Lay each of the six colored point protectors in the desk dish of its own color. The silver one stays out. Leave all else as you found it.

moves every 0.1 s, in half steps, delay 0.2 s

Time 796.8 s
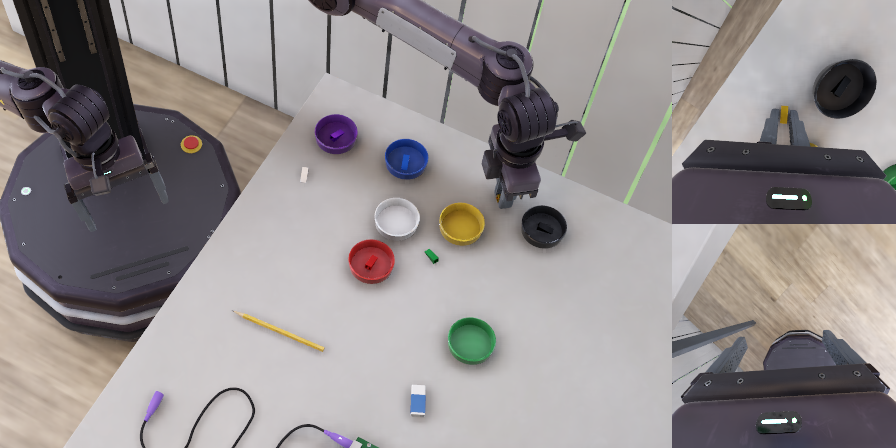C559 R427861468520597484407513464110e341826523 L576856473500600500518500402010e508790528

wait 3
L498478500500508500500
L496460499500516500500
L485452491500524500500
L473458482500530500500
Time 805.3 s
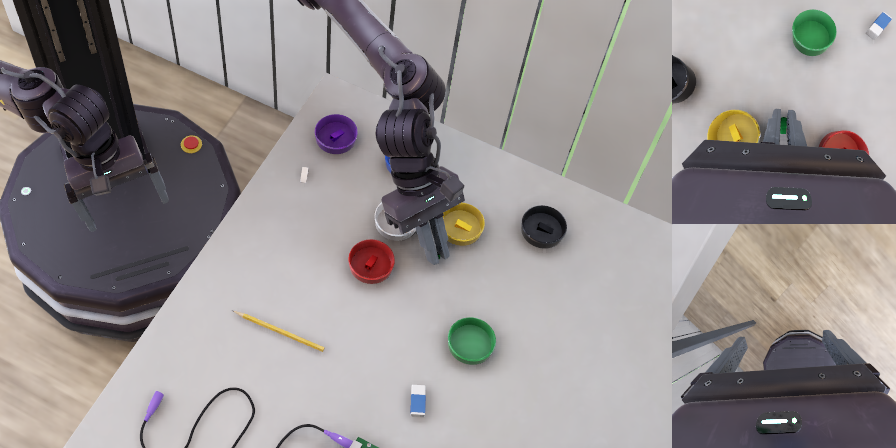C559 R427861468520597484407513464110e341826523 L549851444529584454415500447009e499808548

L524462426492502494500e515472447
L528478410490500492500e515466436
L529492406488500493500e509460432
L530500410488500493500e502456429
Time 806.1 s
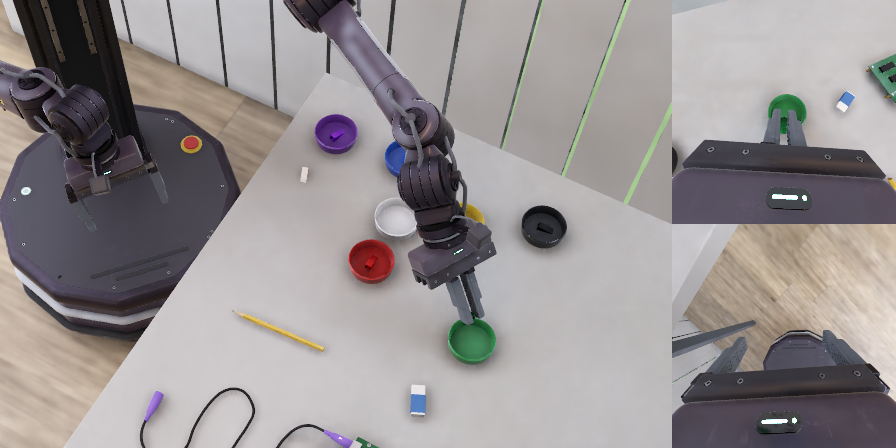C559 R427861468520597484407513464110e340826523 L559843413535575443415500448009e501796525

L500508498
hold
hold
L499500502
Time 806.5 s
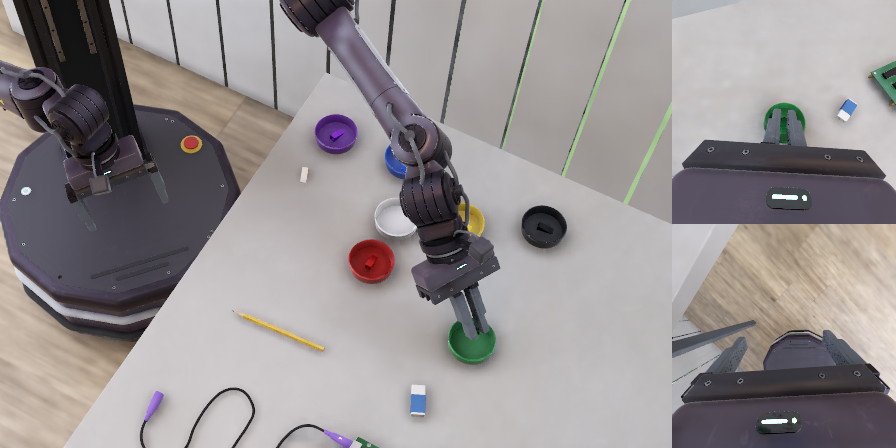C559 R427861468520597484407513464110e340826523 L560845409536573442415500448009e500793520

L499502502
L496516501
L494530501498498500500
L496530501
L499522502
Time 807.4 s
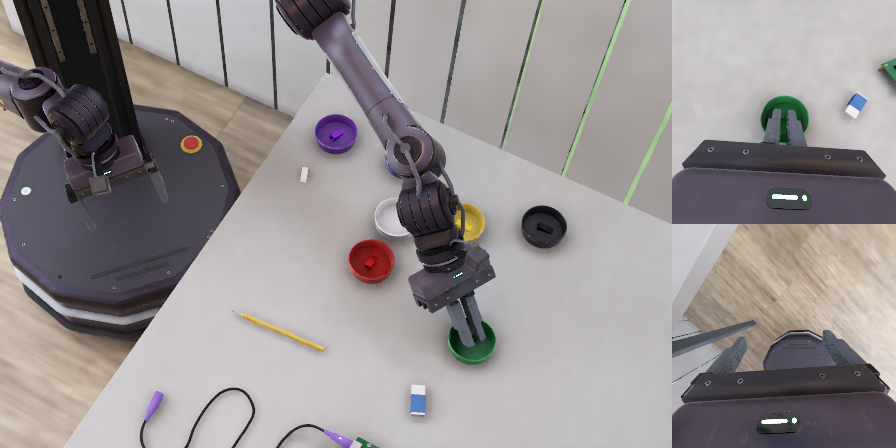C559 R427861468520597484407513464110e340826523 L559852409536573442415500447009e499793519

L499500502500500500517
hold
hold
hold
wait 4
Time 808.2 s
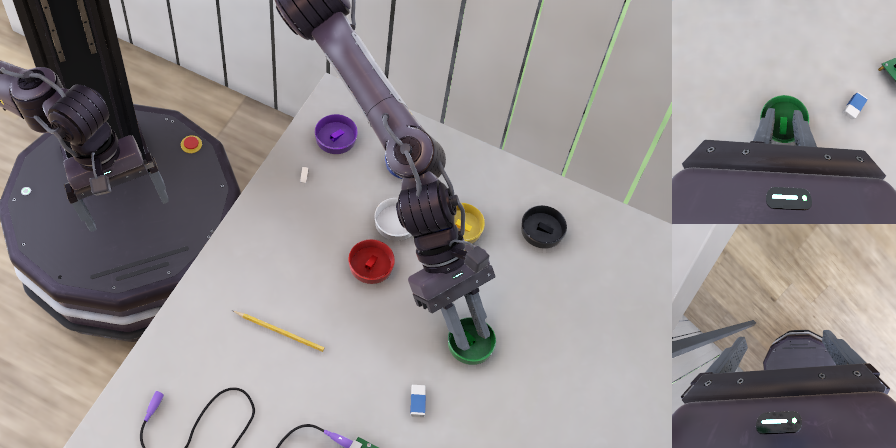C559 R427861468520597484407513464110e340826523 L559852409536573442415500447026e499793519

L498478500
L498458500
L498446500
L499448502
L499466502
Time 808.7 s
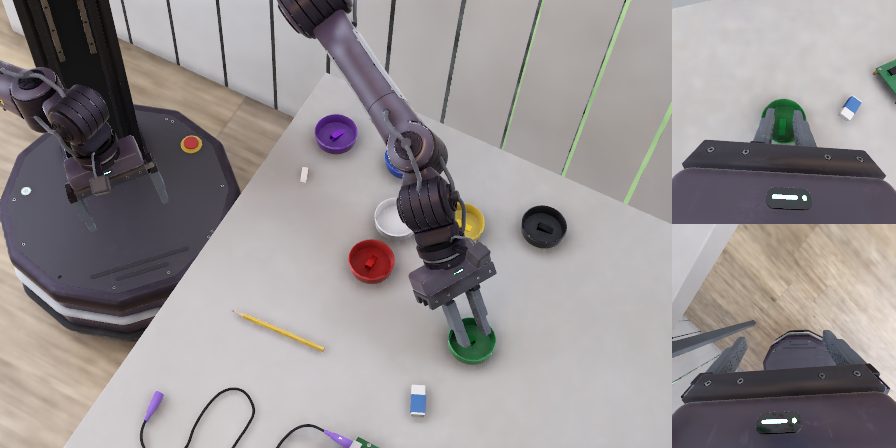C559 R427861468520597484407513464110e340826523 L559847409536573442415500447026e500793520

L499488502
L498498500
hold
L497494503500502500540
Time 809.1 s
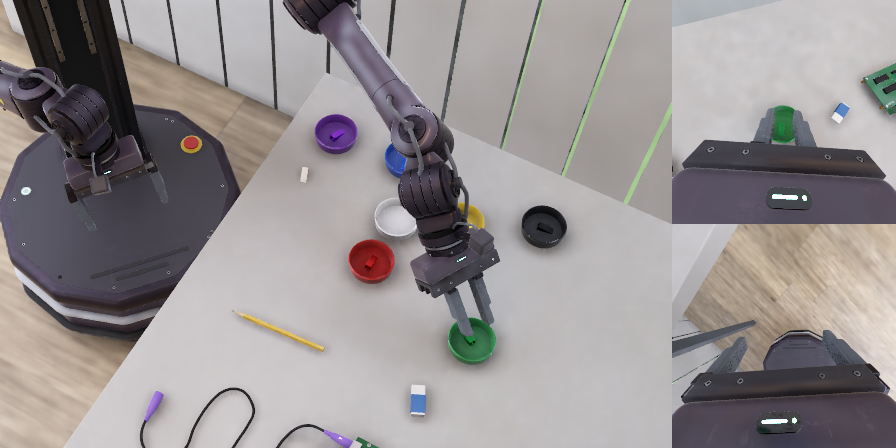C559 R427861468520597484407513464110e341826523 L559840409536573442415500447026e501793522

L490472511500502500540e499512513
L485448522500500500540
L478432528500500500540
L477424531500500500540
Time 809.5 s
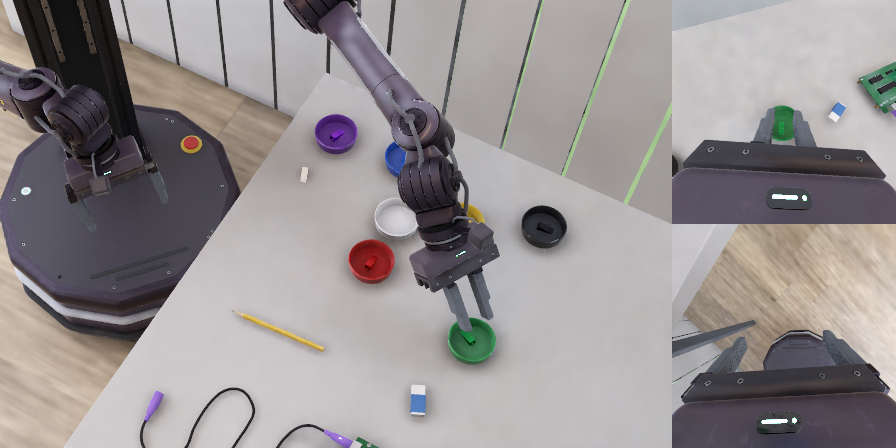C559 R427861468520597484407513465110e341826523 L558836411535573442415499448026e501794523

L480432526500500500540
L487450520500500500540
L490474511502500500540
L495490505502500500533
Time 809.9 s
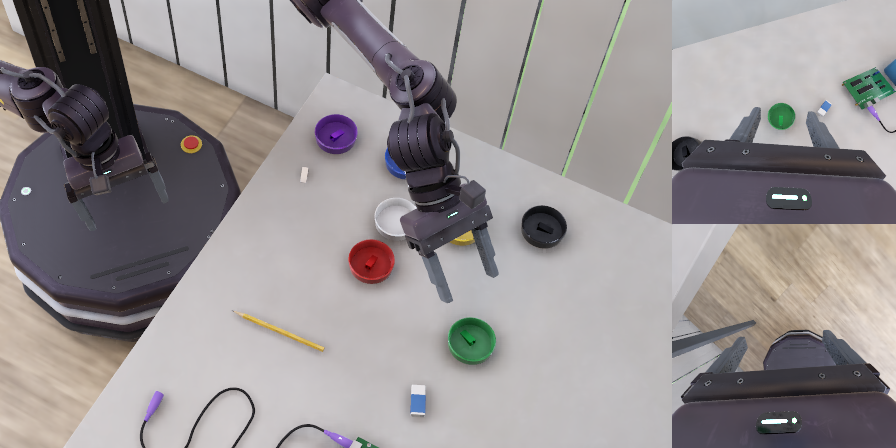C559 R427861468520597484407513464110e341826523 L554821417536573441415500447070e503797528

L496498501500500500500
hold
hold
hold
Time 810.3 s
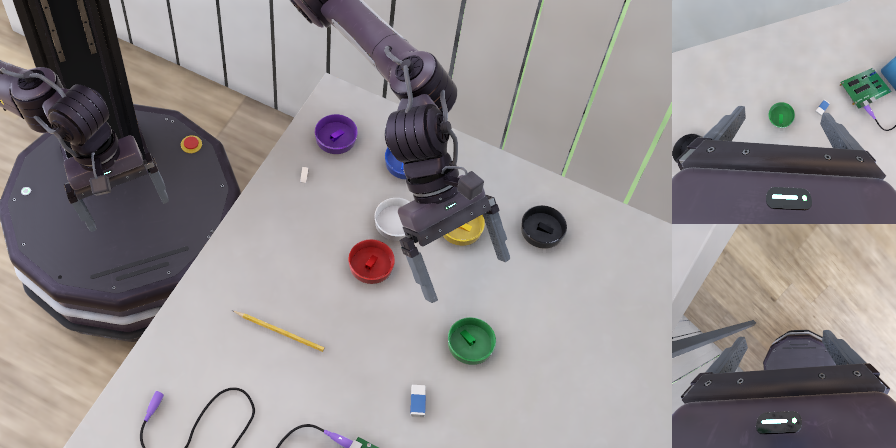C559 R427861468520597484407513464110e341826523 L554819417536573442415500447110e503797529

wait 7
L496500501
hold
L498498500
L498498500
hold
hold
hold
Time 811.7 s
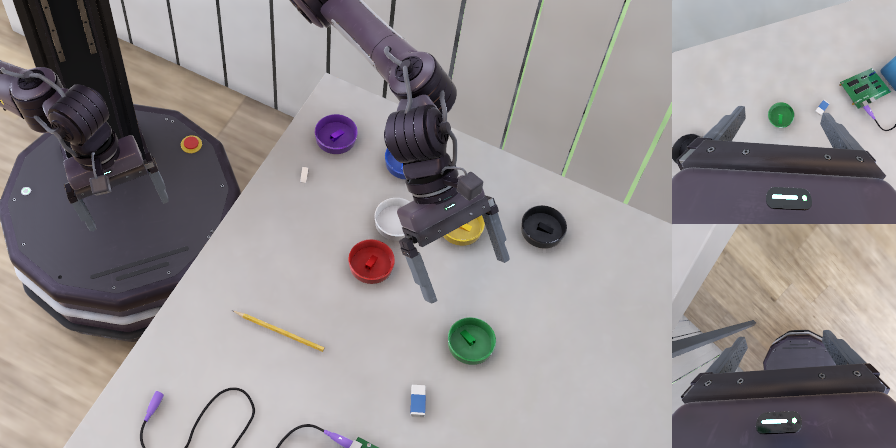C559 R427861468520597484407513464110e341826523 L553819417536573442415500447110e503797528

hold
hold
hold
hold
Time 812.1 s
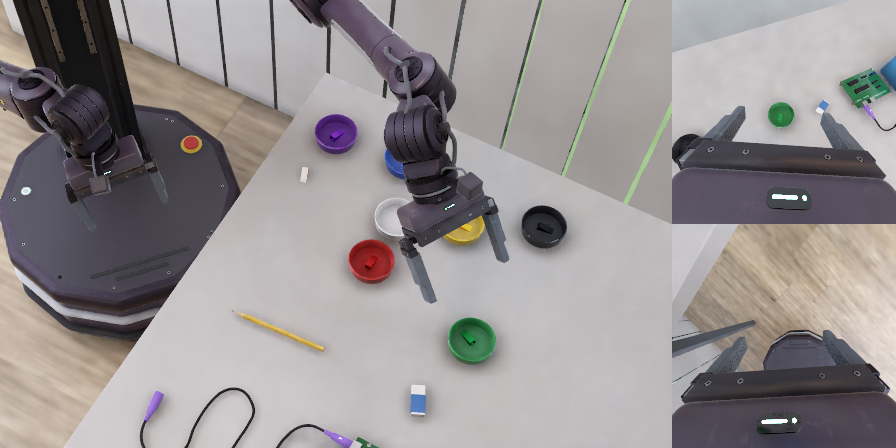C559 R427861468520597484407513464110e341826523 L553819417536573442415500447110e503797528

done
